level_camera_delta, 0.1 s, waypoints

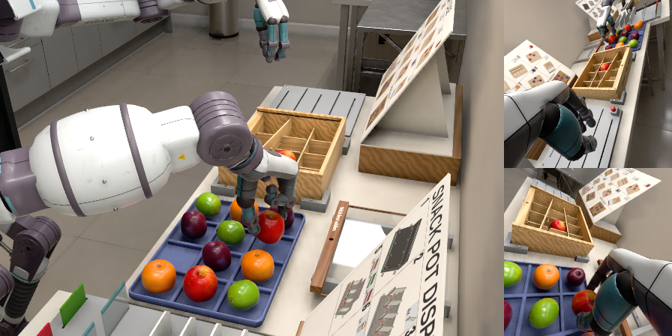R 23 587 833, 0 100 0, 76 0 64, 26, tips 21 25 153, 22 89 154, 9 55 79. L 42 499 1459, 0 100 0, -45 0 89, 16, tips 22 -40 153, 34 -76 155, 9 -76 154. Base. Camera 1459, -1 50 86, 100 1 0

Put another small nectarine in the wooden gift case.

R500460510500500500486t501511498i502490499m500500500 L500500501t500500500i500500500m500499500 B501500500
